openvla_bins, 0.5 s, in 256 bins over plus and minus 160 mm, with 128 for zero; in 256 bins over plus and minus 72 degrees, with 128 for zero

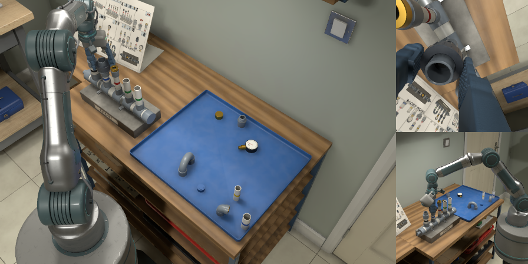R -393 -257 1496, -1 63 78, -100 5 -5, 55. Base. Camera 1209, 1 -63 -78

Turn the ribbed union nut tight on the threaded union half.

131 120 135 127 159 167 153 128 128 128
